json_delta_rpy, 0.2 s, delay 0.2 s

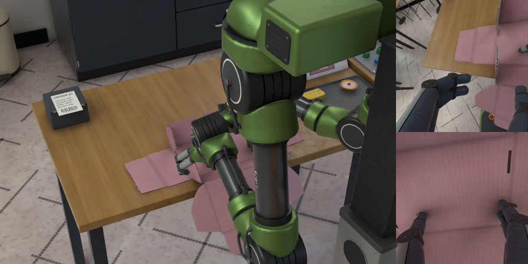R 534 -8 816, 1 0 -100, -11 -99 0, 126, tips 0 -75 146, 12 73 147, -12 74 147. L 434 202 920, 52 36 -77, 2 -91 -41, 77, tips 0 99 130, 12 6 136, -12 5 136. Base. Camera -667 764 2009, 69 -38 -62, -49 -87 -1

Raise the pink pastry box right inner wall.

{"right": {"position": {"x": -14.6, "y": 6.0, "z": 22.9}, "rotation": {"roll": 1.0, "pitch": -1.9, "yaw": -0.3}, "grip": 0.99, "index": {"index_x": 0.0, "index_y": 1.0, "index_z": 0.0}, "middle": {"middle_x": 0.0, "middle_y": 1.0, "middle_z": -0.1}}, "left": {"position": {"x": 12.4, "y": 13.3, "z": 8.3}, "rotation": {"roll": -0.4, "pitch": 0.5, "yaw": 0.0}}}
